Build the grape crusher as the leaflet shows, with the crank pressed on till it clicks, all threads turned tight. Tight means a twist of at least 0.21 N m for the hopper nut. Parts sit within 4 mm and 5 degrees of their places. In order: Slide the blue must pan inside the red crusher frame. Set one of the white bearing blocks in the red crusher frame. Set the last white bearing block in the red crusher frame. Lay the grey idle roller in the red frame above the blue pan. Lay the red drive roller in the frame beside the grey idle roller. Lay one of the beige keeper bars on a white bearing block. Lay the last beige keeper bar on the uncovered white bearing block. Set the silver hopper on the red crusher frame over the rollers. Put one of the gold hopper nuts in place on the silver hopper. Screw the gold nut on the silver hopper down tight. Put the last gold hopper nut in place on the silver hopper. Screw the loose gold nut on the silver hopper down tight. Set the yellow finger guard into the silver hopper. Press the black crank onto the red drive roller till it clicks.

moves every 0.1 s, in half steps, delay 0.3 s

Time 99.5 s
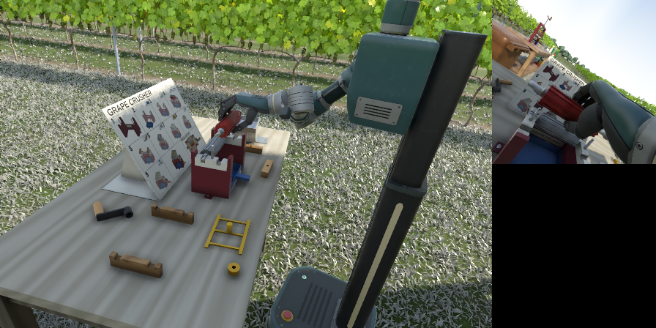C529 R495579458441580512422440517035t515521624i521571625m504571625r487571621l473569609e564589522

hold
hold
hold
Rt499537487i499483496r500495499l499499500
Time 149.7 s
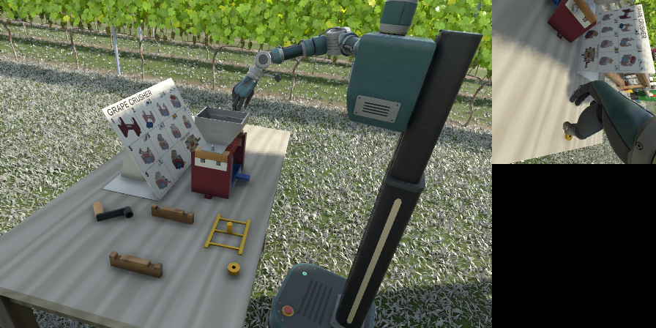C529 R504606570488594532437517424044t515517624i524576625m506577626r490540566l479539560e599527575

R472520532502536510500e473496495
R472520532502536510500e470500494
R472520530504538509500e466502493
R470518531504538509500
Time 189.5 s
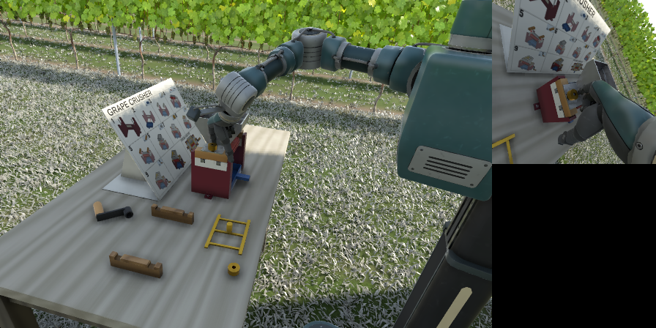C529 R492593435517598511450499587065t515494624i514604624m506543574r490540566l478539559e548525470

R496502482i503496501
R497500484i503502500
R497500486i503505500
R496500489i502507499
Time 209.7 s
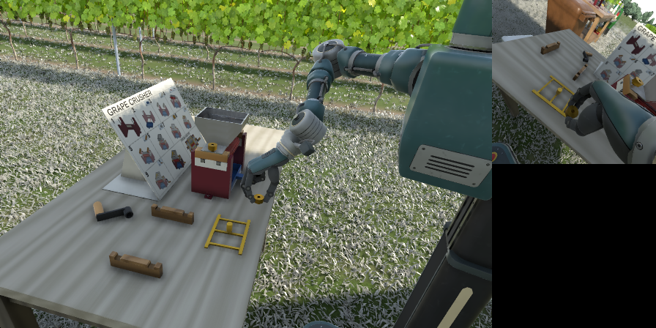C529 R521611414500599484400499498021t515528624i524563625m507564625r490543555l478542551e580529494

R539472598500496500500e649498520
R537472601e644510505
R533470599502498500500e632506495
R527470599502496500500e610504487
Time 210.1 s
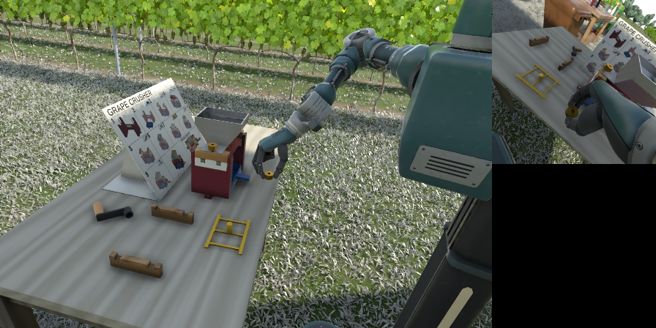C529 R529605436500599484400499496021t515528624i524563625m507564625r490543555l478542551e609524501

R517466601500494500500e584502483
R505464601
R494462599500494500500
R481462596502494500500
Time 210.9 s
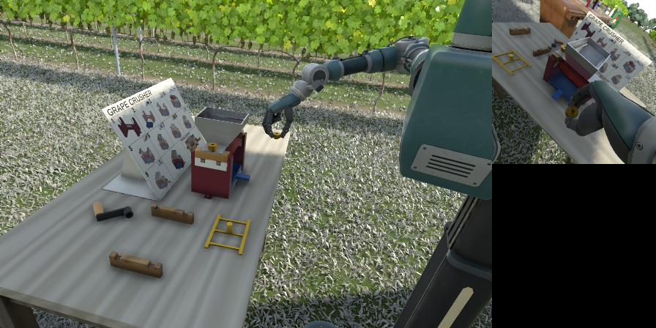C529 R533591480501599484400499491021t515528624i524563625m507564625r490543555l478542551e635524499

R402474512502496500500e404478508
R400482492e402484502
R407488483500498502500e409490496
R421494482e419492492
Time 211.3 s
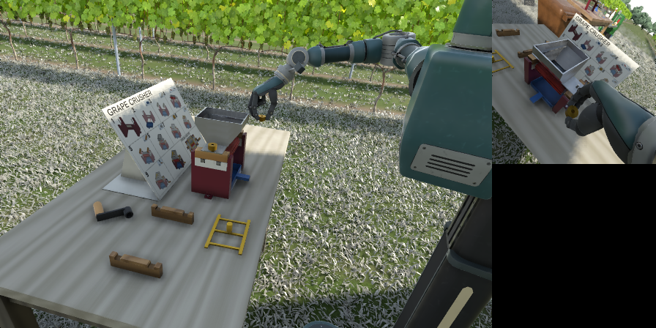C529 R517584492501599484401499488021t515528624i524563625m507564625r490543555l478542551e617520501

R439502482
R460512486
R482522491
R497518496
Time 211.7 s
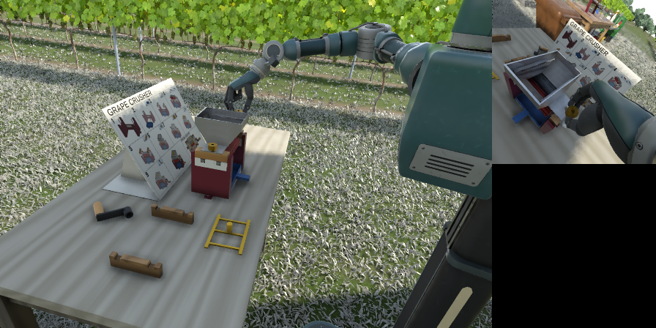C529 R498582490501599484401499486021t515528624i524563625m507564625r490543555l478542551e600518500

R502508498
R502500498
hold
hold
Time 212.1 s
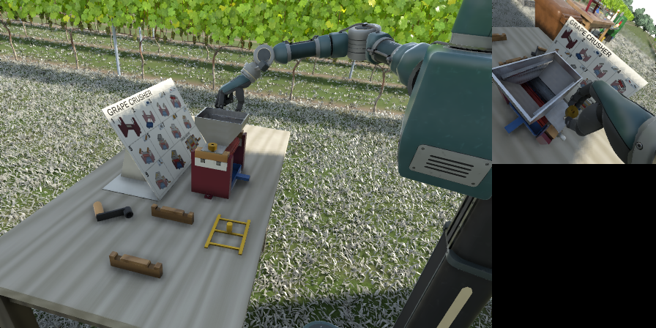C529 R494586489501599484401499486021t515528624i524563625m507564625r490543555l478542551e597520499

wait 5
R501496496
hold
hold
R501498496
Rt501512497i499493498m499494498
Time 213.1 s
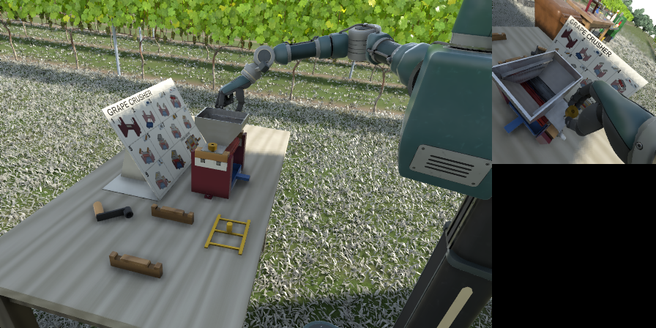C529 R494586489501599484401499486021t515528624i524563625m507564625r490543555l478542551e597520499

hold
R503500495
R505504495502500498500
R505508497
R504508497
R502510498
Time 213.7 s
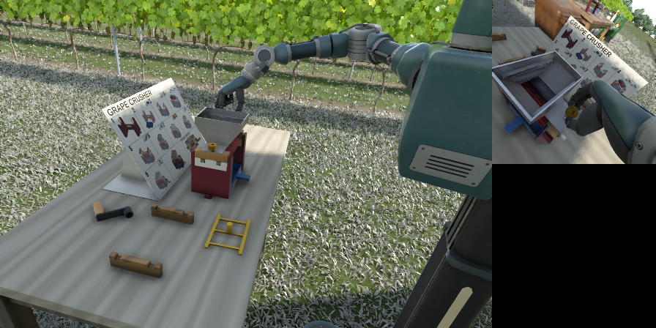C529 R494586488501599484401499486021t515528624i524563625m506564625r490543555l478542551e597520499

R502508498
R501508496
R501508496
R501510496
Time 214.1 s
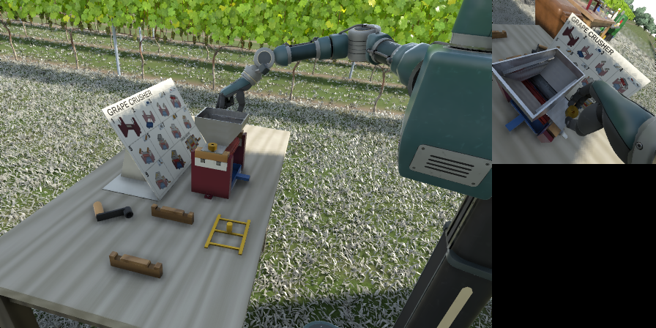C529 R494588488502599485401500486021t515528624i524563625m506564625r490543555l478542551e597520500

R502510498
R502510498
R502508498
hold
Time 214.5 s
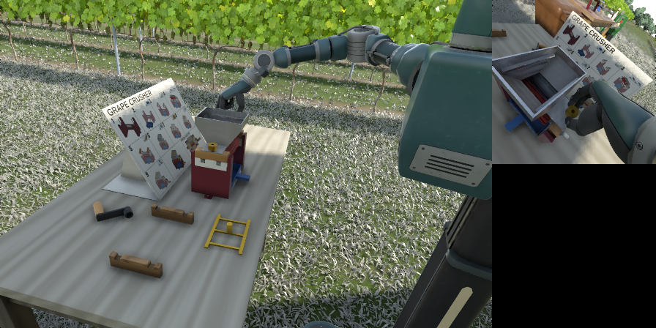C529 R494591488502599485401500486021t515528624i524563625m506564625r490543555l478542551e597521500

hold
hold
R503500495500516500500
R503502495500532500500
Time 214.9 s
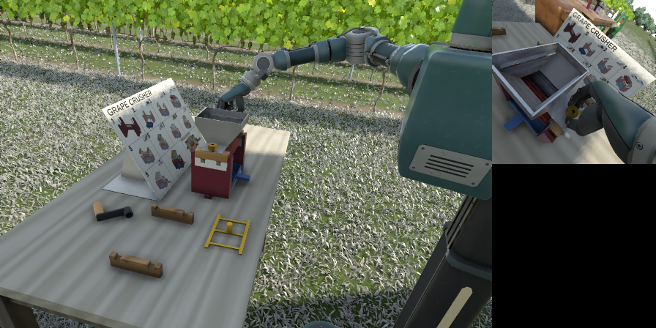C529 R494592488502599485401500486021t515528624i524563625m506564625r490543555l478542551e597522500

R503502495500540500500e504466497
R504502497500540500500
R504502497500540500500e502492500
R504502497500540498500e507512503
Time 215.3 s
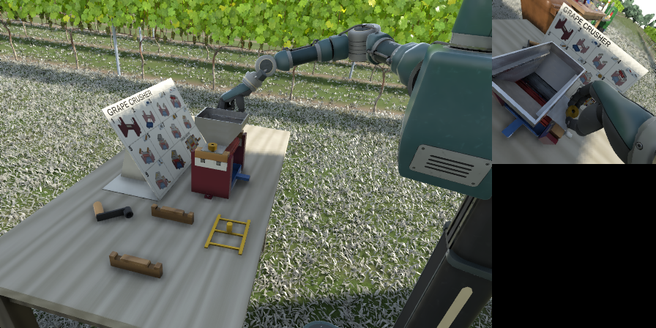C529 R494592488498599484400499505020t514528624i524563625m506564626r490543555l478542551e598518499

R504502497500540498500
R504502497500540500500
R505502497500542500500
R505502497500538498500
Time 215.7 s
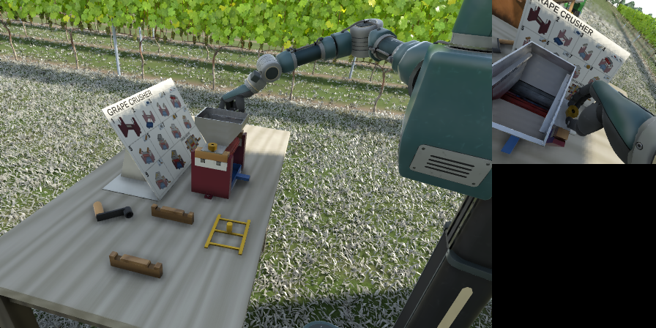C529 R494592488494599485406500533020t514529624i524563625m506564626r490543555l478542551e598517499

R504502497500524498500
hold
hold
hold
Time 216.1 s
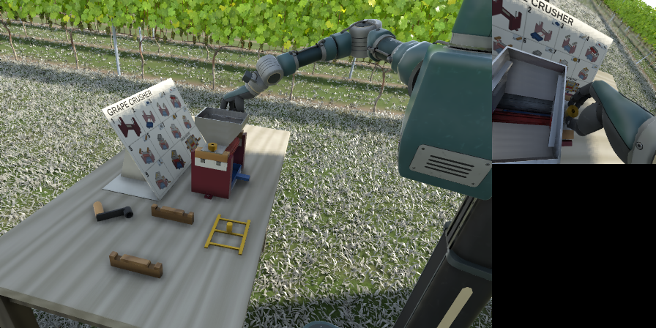C529 R494592488490599486417499555020t514529624i524563625m506564626r490543555l478542551e597517499

Rt501506499i499496499m500497499
R504504497t499500500i500500501m500499500
Rt500499500i500501500m500501500
R504500497t500498500i500501500m500502500
R501488496t500498500i500501499m500502500
R501478496500498500500t500497500i500502500m500503500
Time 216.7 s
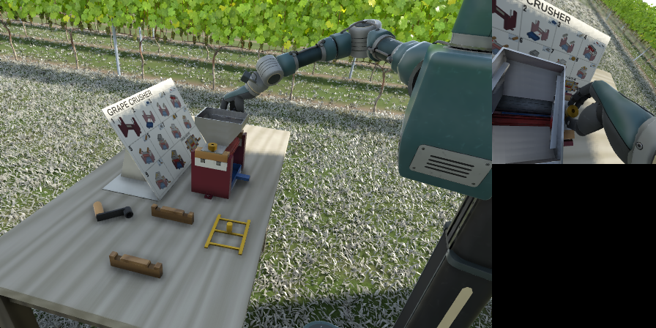C529 R495592488490599486417500556023t514528624i524565626m506566626r490543555l478542551e597517499

R507480496500486500500t500492500i500509499m500508499r500498504l500499503
R514488497502472500500t501486500i499515499m500513499
R516496497502466500500t501483501i499517500m500516500r500498507l501498506
R515496495500464502500t501482500i500517500m500517500r500500504l500499503e517500503
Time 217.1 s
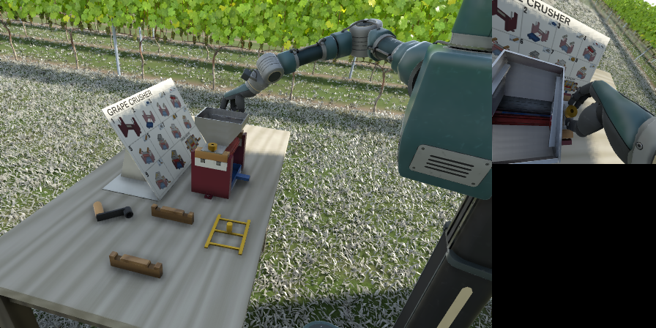C529 R495590488491599486415500552031t514524624i524569625m506570626r490543556l478542551e599516499

R516496497500464502500t500482500i500516500m500517500r500500504l500500503e519496502
R516494497500466502500t500487500i500513500m500513500l500500502e517502503
R515494495500466500500m500508500r500500502
R515496495500466500500r500500502
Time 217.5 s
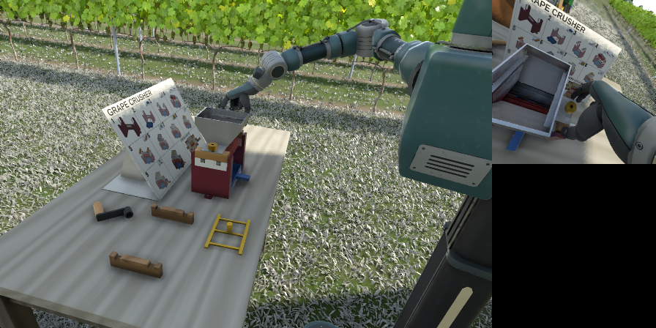C529 R499589488495599485404499529075t515502625i524592625m506592625r490541563l478540557e603516500

R509498496500478500500l501500501
Rr500499501
hold
R501498496l500499501
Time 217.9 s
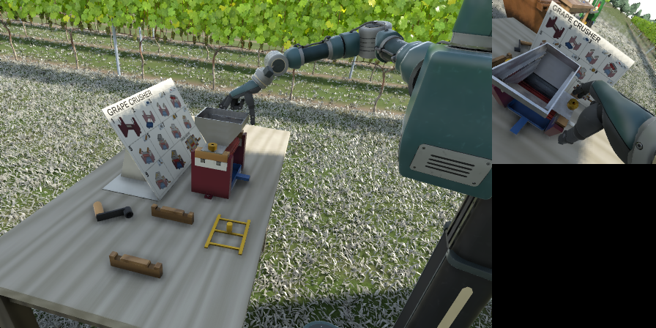C529 R501588488498599484400499508090t515495625i524600625m506599625r490541565l478540558e606518501

hold
Rt500499500i499501500m500494499
Rt500497499i496503499m499472493
Rt500495499i493505499m499451472
Rt500495499i493505499m500455458
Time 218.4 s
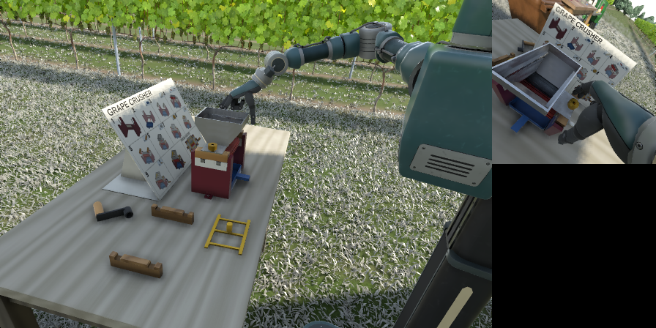C529 R501588488498599484400499507090t515494625i523600625m506598625r490540566l478539560e606518501

Rt501496499m501476460
Rm501493481
Rt500499500m501498493
Rm500500496
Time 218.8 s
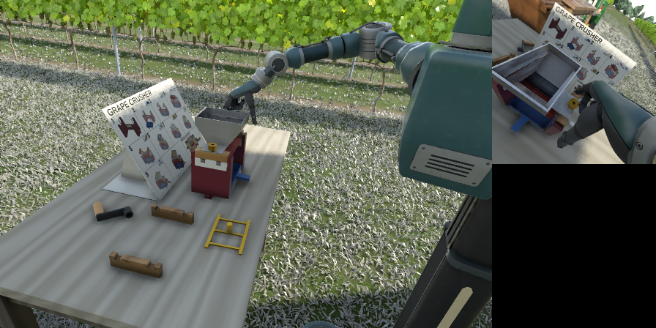C529 R501588488498599484400499507072t515489623i516605624m506545584r490540566l478539560e606518501

hold
hold
R502500498t500506502i500494502
R502504498t500505502i500491503
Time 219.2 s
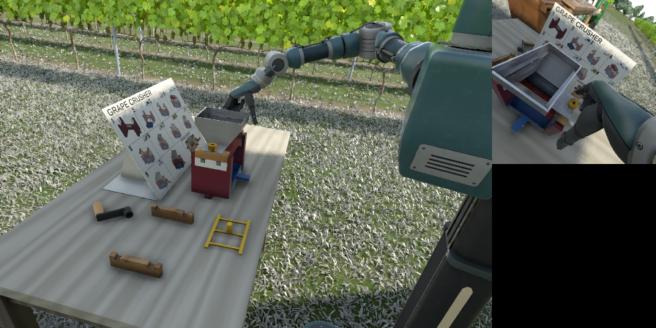C529 R501588488498599484400499507072t515488623i515606624m506544575r490540566l478539560e606518501

R501508496t500502500i500495501
R501510496t500501500i500499500
R501510496t500506502i500496501m500500499r500500499l501500499
R504512497t500512503i500492502m500500497r500500497l501500497
R504512497t500515503i500488502
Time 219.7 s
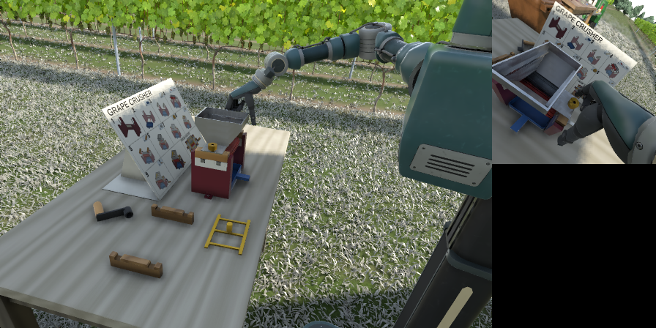C529 R501590488498599484400499507063t515492624i515597626m506544574r490540566l478539560e606518501

R506510499m500500497r500500497l501500497
R510508500m501500497r500500497l501501497
R515508503m501500497r500500497
R517510505m500500497r500500497l500500498
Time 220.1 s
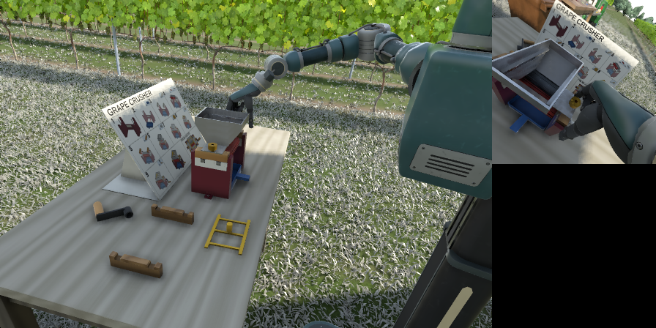C529 R501591488497599484400499507049t515505627i515594627m506544572r490540563l479539557e605519501

R520510506m500500497r500501497l500500498
R520510506m500500497l500500498
R520510506m500500497r500501498l500501498
R521508502i500486502m500500497
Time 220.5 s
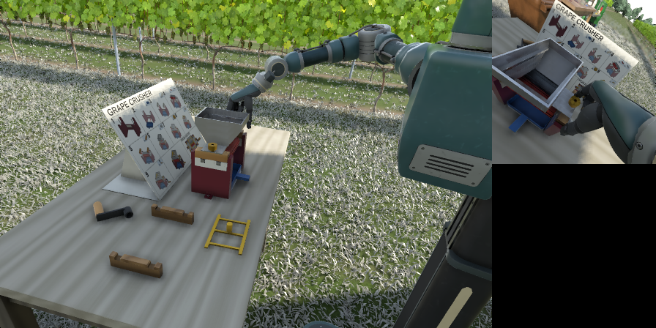C529 R502592489497599484400498507047t515508627i516596627m506544568r490540560l479540554e607520501

R522506496m500501498r499501499l500501499
R518502490m500501498r499501499l500501499
R514500489
R511500492t500501500r500501499
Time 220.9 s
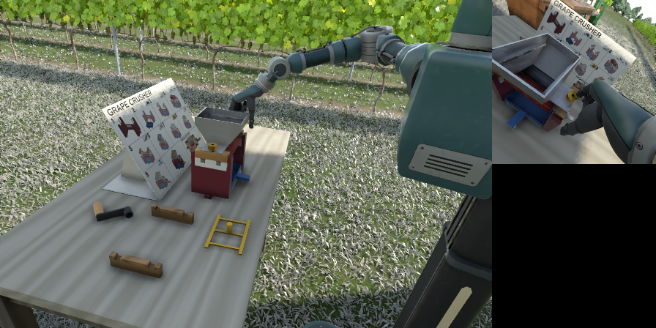C529 R505593492497599484400499508045t515508627i513593627m506544564r490541557l479541552e610520501

R511500492i501499500r500502499
R511500492i501499500
R513498493
R511498492t500485497i500516497m500498512r500497510l501498509
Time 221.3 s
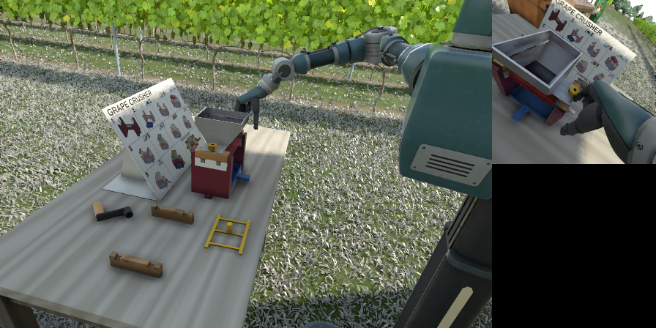C529 R508593491498599484400499508041t515509628i515584628m506545562r490542556l478541551e612521501

R508498488
R505498487
R505498485i501509499l500500502e502496500
R501498484i501509499e502492500
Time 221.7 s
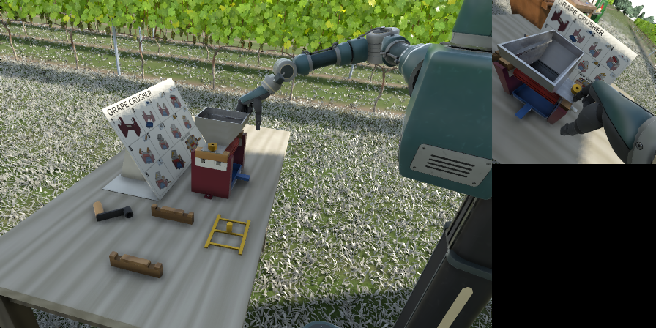C529 R510593489498599484400499508050t515502626i515590627m507543569r490541561l479540556e614521501

R496496482
R494496481500498502500i502508498
R492496483
R491496486i502510497
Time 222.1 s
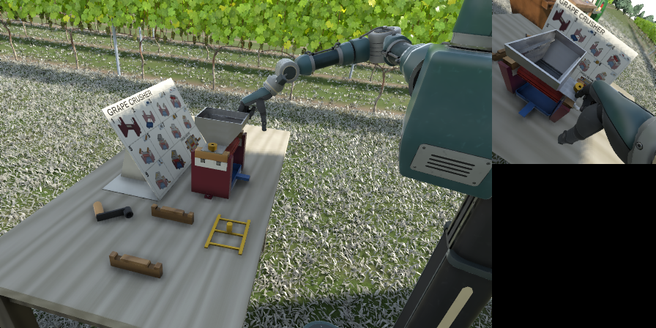C529 R511594488498599484400500508060t515494625i514596626m506543574r490540566l479539560e614520501

R487496488
R485496489i502511496
R484496491i501514495
R485496497i500515495
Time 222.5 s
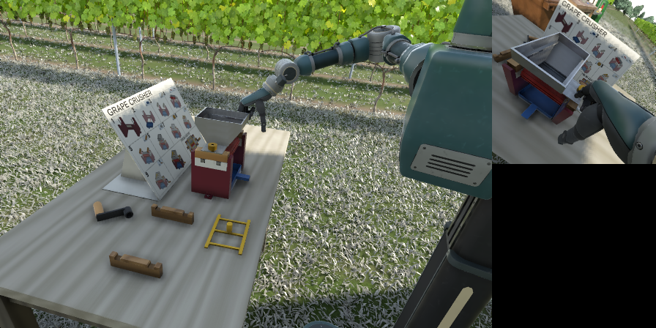C529 R510594485498599484400499507060t515494625i515595627m506543574r490540566l479539560e613519501

R488496500i499513494
R488498502i499509495
R491498504i498505497
R493498506i497504497
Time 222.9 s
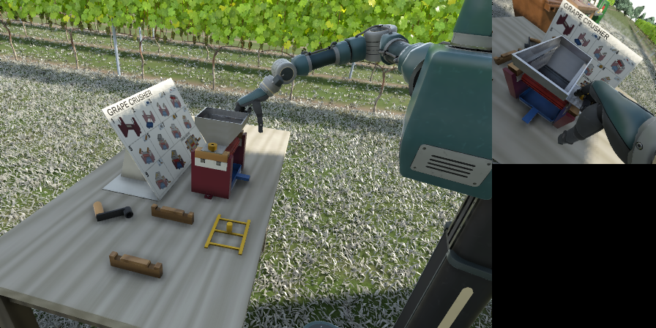C529 R507593484498599484400499507064t515494625i518604625m506543574r490540566l479539560e610519501

R493498507i497504497
R494500509i496504497
R496500511i496504497
R500500512i495503497
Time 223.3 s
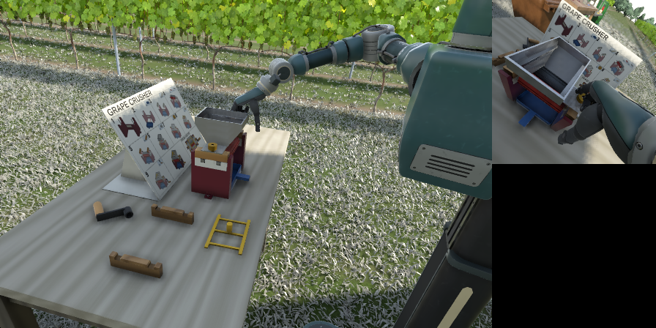C529 R505593485498599484400499506066t515494625i518607624m506543574r490540566l479539560e608519501

R504500511i496502497
R506500511i496502498
R508502511i497501498
R512502508i498500498
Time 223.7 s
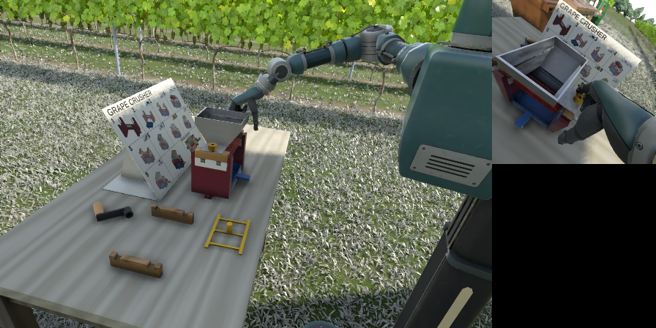C529 R504593487497599484400498506067t515494625i515609622m506543574r490540566l479539560e608520501

R513502505i499499499
R513502503i500499499
R514502499i501498500
R516502497i501498500
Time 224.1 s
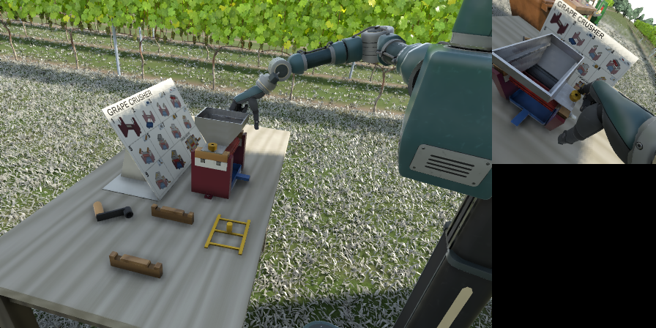C529 R505593490497599484400498507067t515494625i512610621m506543574r490540566l479539560e610520501

R515502495i502497500
R514502491i503497500
R514500487
R511500485i504494501
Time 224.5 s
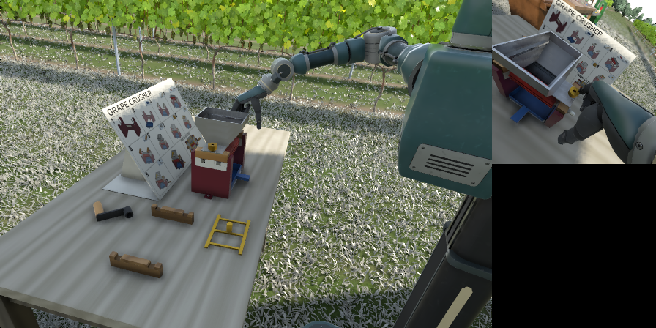C529 R507593491497599484400498508067t515494625i512609622m506543574r490540566l479539560e612521501

R510498481
R510498480i505490504e502496500
R505498476i506490505
R501498473i506492504
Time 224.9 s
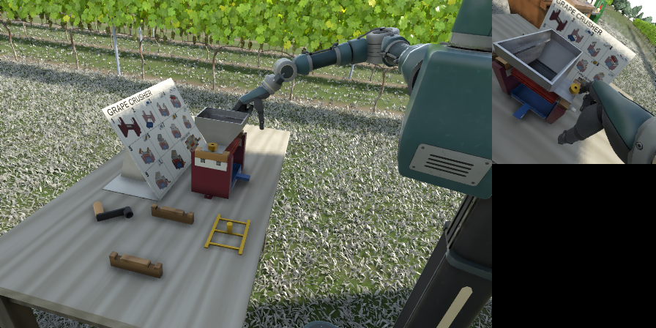C529 R510594491497599484400499508067t515494625i511609620m506543574r490540566l479539560e614521501

R500500471i507493503
R497500474
R492500481i505502501
R491500488i502503500
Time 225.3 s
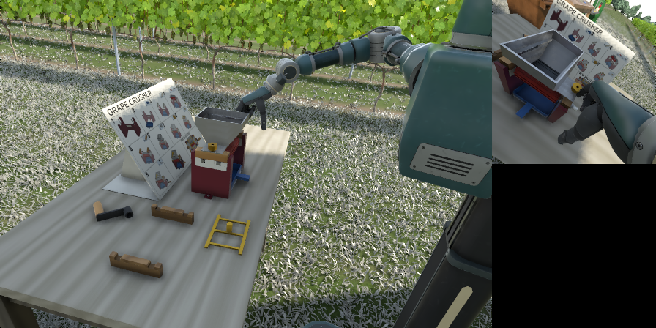C529 R511593488497599484400499509060t515494625i513595625m506543574r490540566l479539560e615520501

R494498491i502505500
R492498491i501505499
R490498492i500505499
R489500494i496502499
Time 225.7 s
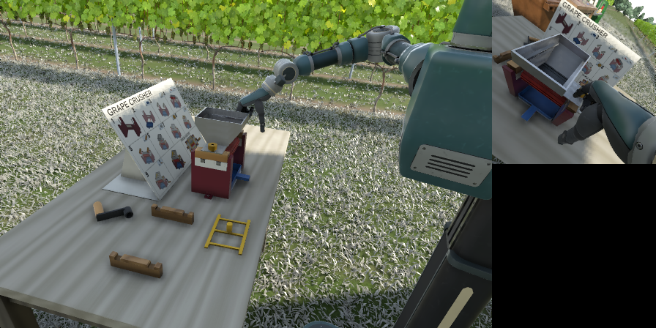C529 R509593485498599484400499507060t515494624i519595627m506543574r490540566l479539560e612520501

R489498496i496502499
R492498500i498503499
R491498506i497505498
R491498508i497507497
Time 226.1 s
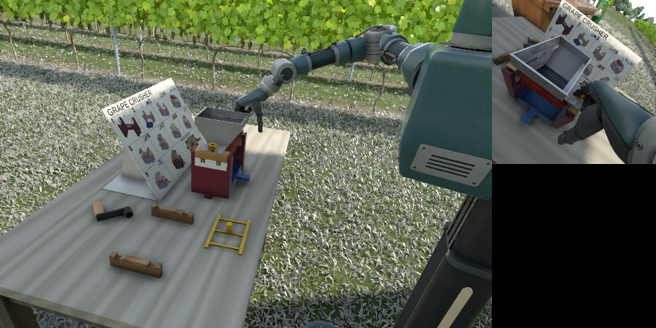C529 R507594484498599484400499507061t515494624i518598627m506543574r490540566l479539560e610519501

R490498510i497506497
R493500514i496508496
R497500517i496509496
R500500518i495509495
